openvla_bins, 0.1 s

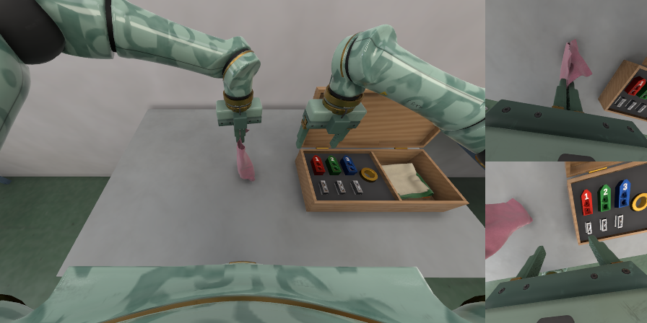R 201 -50 439, 1 58 82, 100 -1 0, 84. L -8 -71 492, 2 58 81, 99 -9 5, 2. Base. Head 0 54. Camera 590, 0 -58 -81

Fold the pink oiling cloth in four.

128 128 128 128 128 128 194 123 132 129 128 128 126 12 128 128 128 128 128
